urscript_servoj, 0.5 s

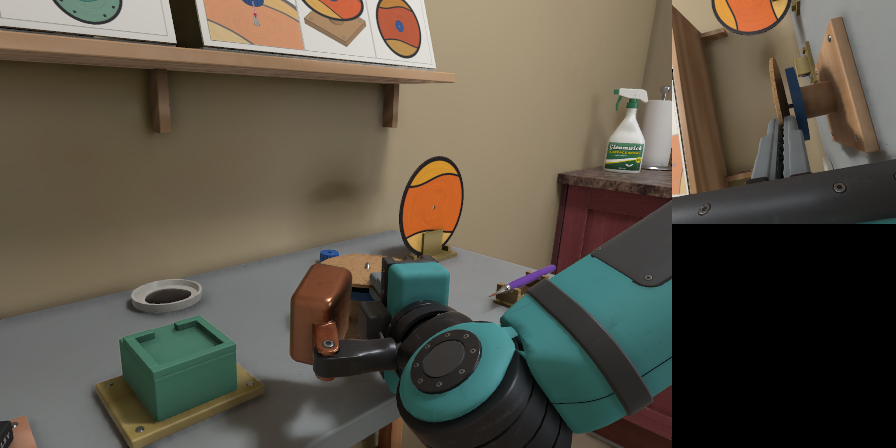R joints -65 -13 140 -94 82 38, 436 276 74, 96 -29 -3, -3 1 -100, 3. Camera 38 544 265, 86 -45 -25, -46 -89 2
servoj([-1.1265, -0.2238, 2.4477, -1.6367, 1.4297, 0.6585])
rq_move(248)

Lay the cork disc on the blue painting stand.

servoj([-1.1248, -0.2132, 2.4577, -1.6403, 1.4298, 0.6795])
rq_move(255)
